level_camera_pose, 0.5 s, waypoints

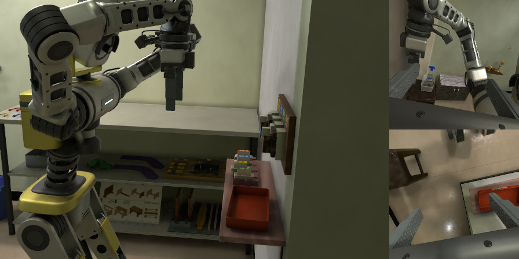R -42 191 949, 0 100 0, 11 0 99, 110. L -90 79 1141, -36 10 -93, -93 -7 35, 110. Camera 576, 1 27 96, 100 -2 0
R489548487500600500511500599110 L478520535464510407407493535110

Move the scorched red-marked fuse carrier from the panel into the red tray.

R489548487500600500510500599110 L513517547525473407457411514110
